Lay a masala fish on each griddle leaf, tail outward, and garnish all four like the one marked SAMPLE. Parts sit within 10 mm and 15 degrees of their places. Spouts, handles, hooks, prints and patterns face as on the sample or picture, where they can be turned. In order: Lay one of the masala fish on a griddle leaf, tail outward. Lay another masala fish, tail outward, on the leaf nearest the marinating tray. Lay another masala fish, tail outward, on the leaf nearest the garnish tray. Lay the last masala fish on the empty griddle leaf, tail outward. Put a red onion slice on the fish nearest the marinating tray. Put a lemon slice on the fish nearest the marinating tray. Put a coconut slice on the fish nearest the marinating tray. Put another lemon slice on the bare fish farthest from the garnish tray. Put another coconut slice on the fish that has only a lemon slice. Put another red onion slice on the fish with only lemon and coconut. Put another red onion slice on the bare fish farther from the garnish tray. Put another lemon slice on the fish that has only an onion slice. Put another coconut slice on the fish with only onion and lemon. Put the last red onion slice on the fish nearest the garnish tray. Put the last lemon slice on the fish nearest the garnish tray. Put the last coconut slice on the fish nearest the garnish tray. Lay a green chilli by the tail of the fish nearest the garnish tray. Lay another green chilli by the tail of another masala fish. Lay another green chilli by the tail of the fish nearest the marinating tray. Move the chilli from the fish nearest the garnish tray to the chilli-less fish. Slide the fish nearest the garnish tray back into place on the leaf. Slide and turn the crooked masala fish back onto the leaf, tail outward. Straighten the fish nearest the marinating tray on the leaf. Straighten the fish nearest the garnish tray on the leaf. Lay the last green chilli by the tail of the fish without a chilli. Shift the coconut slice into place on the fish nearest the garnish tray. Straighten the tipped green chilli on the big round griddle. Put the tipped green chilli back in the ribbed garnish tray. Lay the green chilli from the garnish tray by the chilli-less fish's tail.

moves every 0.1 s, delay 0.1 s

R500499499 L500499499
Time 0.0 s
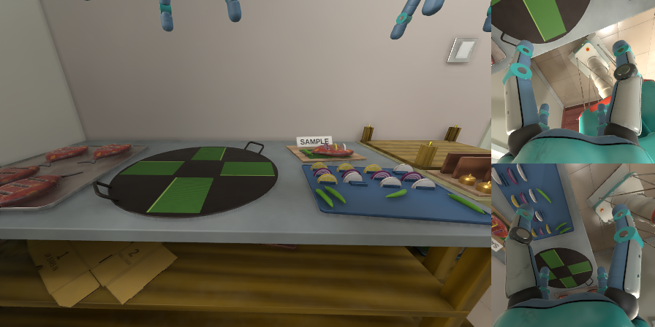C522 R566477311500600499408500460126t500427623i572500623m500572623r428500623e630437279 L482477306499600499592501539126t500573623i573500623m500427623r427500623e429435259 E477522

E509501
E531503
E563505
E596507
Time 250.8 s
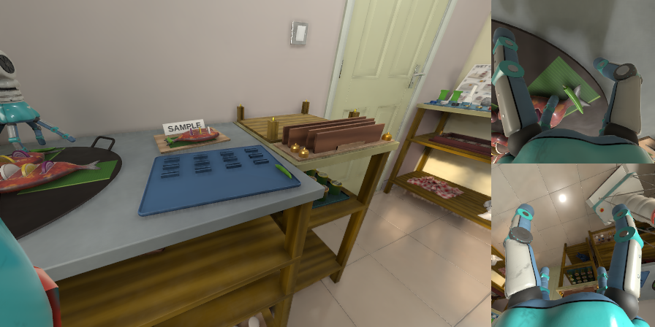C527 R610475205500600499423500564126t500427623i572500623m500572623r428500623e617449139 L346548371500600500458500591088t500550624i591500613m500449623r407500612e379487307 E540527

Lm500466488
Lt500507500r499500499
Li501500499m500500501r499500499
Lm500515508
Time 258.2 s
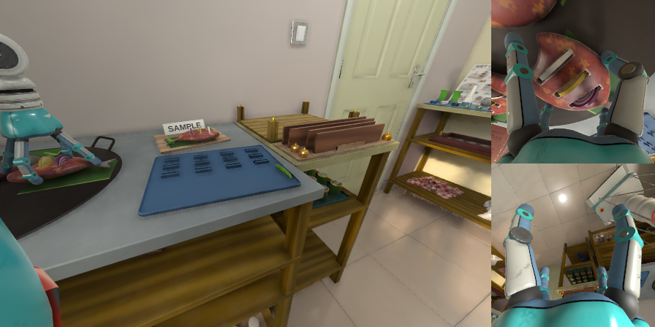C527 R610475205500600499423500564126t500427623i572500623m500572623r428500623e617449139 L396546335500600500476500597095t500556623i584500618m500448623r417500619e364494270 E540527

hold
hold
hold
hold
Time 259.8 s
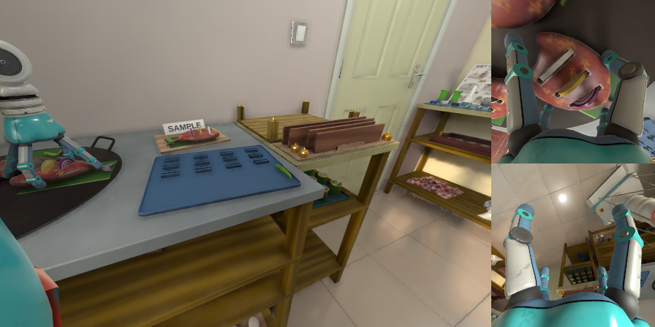C527 R610475205500600499423500564126t500427623i572500623m500572623r428500623e617449139 L395548335500600500474500597096t500557623i584500618m500448623r417500619e364495270 E540527

hold
hold
Lt500494500m500507500
L500498499t500499500m500501500
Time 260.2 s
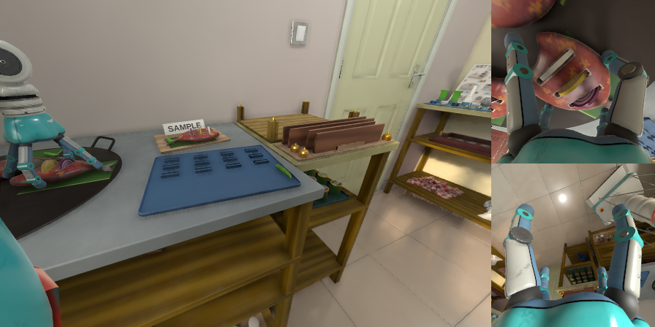C527 R610475205500600499423500564126t500427623i572500623m500572623r428500623e617449139 L395548335500600500474500597096t500557623i584500618m500448623r417500619e364495270 E540527

Lt500502500m500499500
Lt500503500m500497500
Lt500504500m500497500
L500497500t500506500i503500498m500492500r497500498
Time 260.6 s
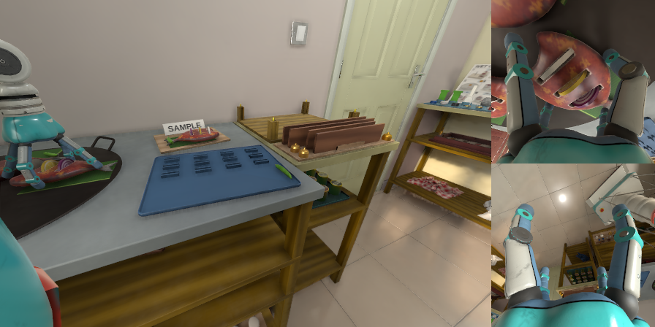C527 R610475205500600499423500564126t500427623i572500623m500572623r428500623e617449139 L395548335500600500474500597101t500560623i584500618m500446623r417500619e364495270 E540527

L500490500t500512499i508500495m500482499r493500495
L499481500t500510500i506500495m500482499
L495474500500498500500t500506500m500489500r493500495
L488471500500496500500i507500494m500497500r493500494
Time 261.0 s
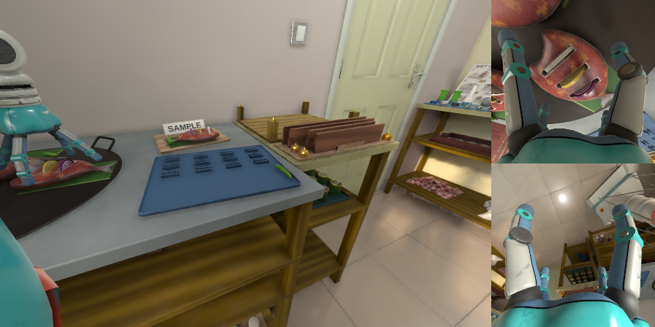C527 R610475205500600499423500564126t500427623i572500623m500572623r428500623e617449139 L395542335500600500473500596126t500572623i588500615m500428623r412500615e364494271 E540527

L472479502500493500500i508500493m500501501r493500494
L456490503500490500500r496500497
L450497504500489499500i506500495
L451499504500489500500m500501500r497500497
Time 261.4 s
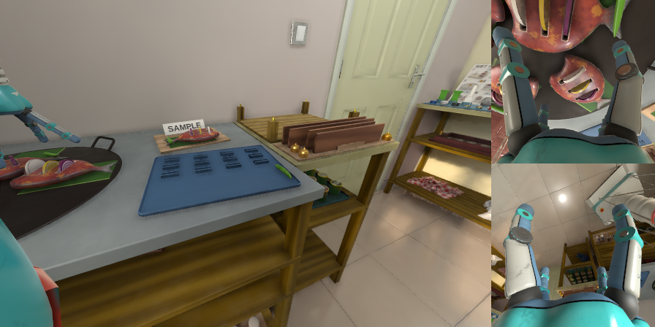C527 R610475205500600499423500564126t500427623i572500623m500572623r428500623e617449139 L381535336500600500462500592126t500572623i591500613m500428623r407500611e362490268 E540527

L456501503500490500500i505500496r498500498
L463503503500491500500i503500497
L474505502500493501500i503500497
L485506501500496501500
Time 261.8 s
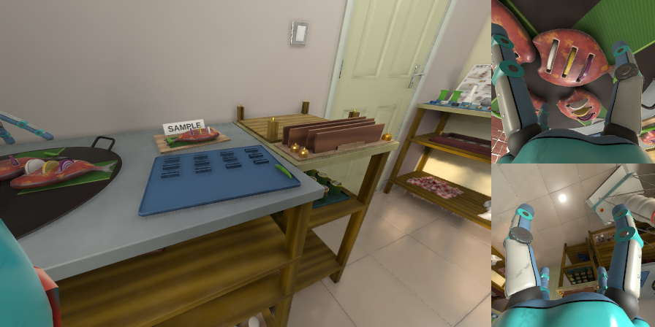C527 R610475205500600499423500564126t500427623i572500623m500572623r428500623e617449139 L363537338501600500448501586126t500572623i595500610m500429623r404500609e362489266 E540527

L494504500
hold
hold
hold
L502503500500498500500
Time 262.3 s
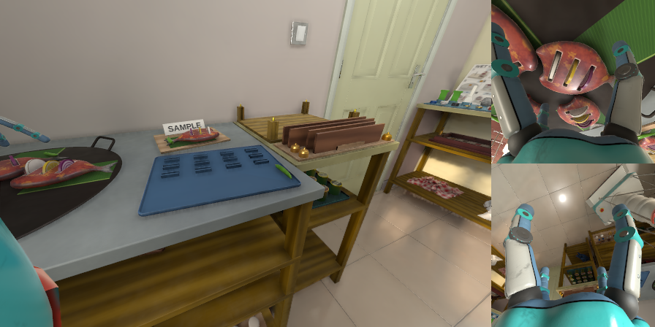C527 R610475205500600499423500564126t500427623i572500623m500572623r428500623e617449139 L360538338500600500447500585126t500572623i596500608m500429623r404500609e362490266 E540527

L503508500500497500500
L502514500500498500500
L501517500
L500517500
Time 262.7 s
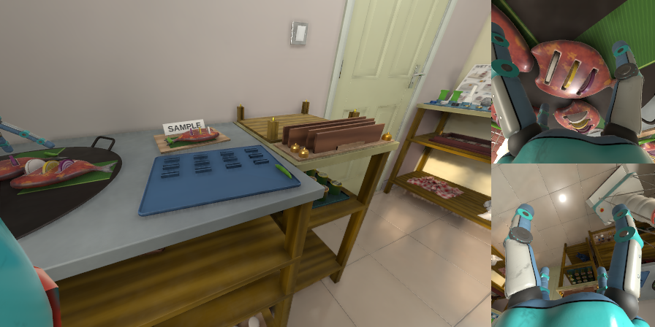C527 R610475205500600499423500564126t500427623i572500623m500572623r428500623e617449139 L361543338500600500444500583126t500572623i596500608m500429623r404500609e362491266 E540527

L500514500
L500507500
hold
hold
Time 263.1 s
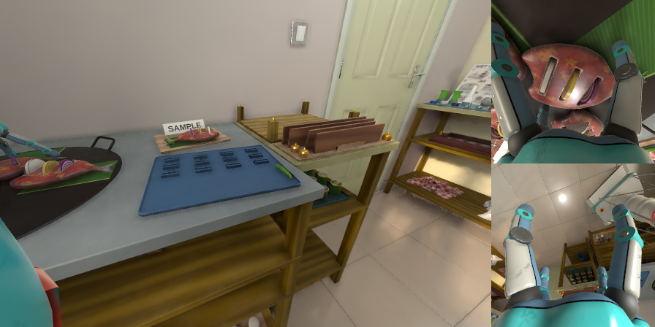C527 R610475205500600499423500564126t500427623i572500623m500572623r428500623e617449139 L361548338500600500444500583126t500572623i596500608m500429623r404500609e363494266 E540527

L500500499t500495500m500504500
Lt500488500m500512500
Lt500488500m500512500
Lt500490500m500511500
Lm500497500
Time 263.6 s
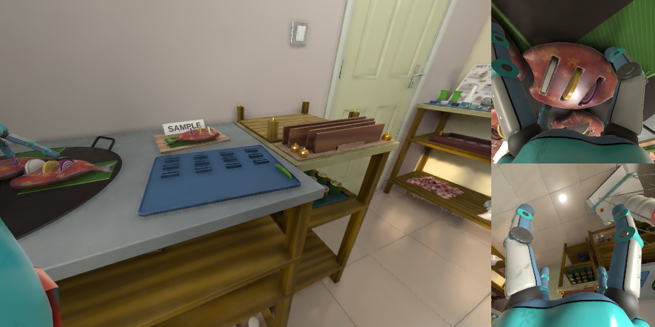C527 R610475205500600499423500564126t500427623i572500623m500572623r428500623e617449139 L361549338500600500444500583109t500561623i596500608m500439623r404500609e363494266 E540527

Lt500502501i499500501m500504501
Lt500498502i496500503m500512502r504500503
Lt500496502i495500504m500519502r505500504
L499498500t500492501i495500504m500514501r505500504
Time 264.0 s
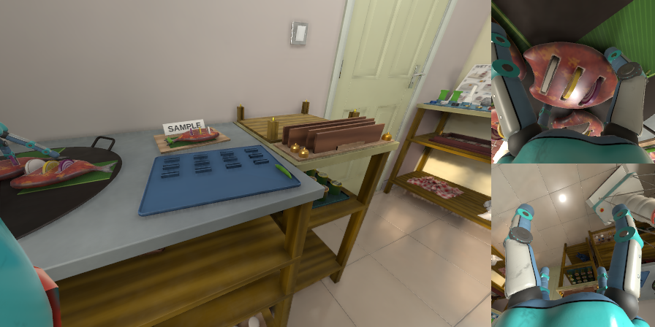C527 R610475205500600499423500564126t500427623i572500623m500572623r428500623e617449139 L361548338500600500444500583108t500563624i594500610m500441624r406500610e363494266 E540527

L499496500t500488501i495500504m500513500r505500504
L500494500i495500504r505500504
L500492501500499500500t500488501i494500504m500513500r506500504
L500493502501497500500i494500504r506500504
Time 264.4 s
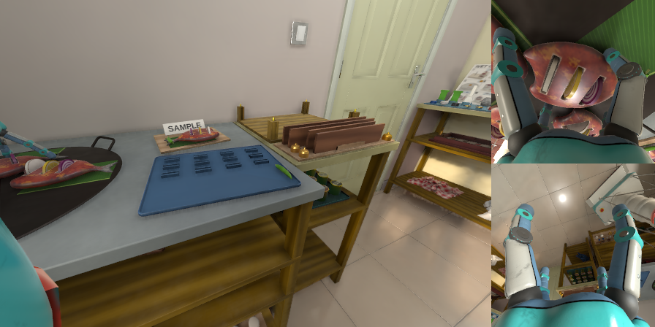C527 R610475205500600499423500564126t500427623i572500623m500572623r428500623e617449139 L361547338500600500444500583105t500561624i589500614m500442624r411500615e363494266 E540527

L499495505501493500500t500490500i494500504r506500504
L497497509500488500500i494500503m500514500r506500503
L495498512500483500500i494500503r506500503
L495498514500478500500i494500503r505500503
